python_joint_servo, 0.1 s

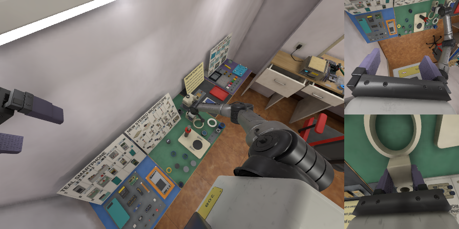R joints 14 47 -46 62 58 -52 5, 373 -496 56, 0 0 -100, -2 100 0, 44. L joints 106 31 -76 97 121 -100 58, 460 83 753, -16 -22 -96, -26 -93 26, 94. Torso joints 604. Base. Camera 203 -47 971, 31 -34 -89, -74 -68 0
right.servo_j([0.242, 0.826, -0.800, 1.078, 1.016, -0.912, 0.081])
right.gripper.move(0.044)
left.servo_j([1.850, 0.536, -1.324, 1.695, 2.108, -1.747, 1.015])
left.gripper.move(0.094)
torso.move(0.604)
base.move(0.000, 0.000, 0.000)

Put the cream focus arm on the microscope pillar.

right.servo_j([0.219, 0.885, -0.789, 1.186, 1.011, -0.948, 0.137])
right.gripper.move(0.029)
left.servo_j([1.850, 0.534, -1.324, 1.694, 2.107, -1.746, 1.015])
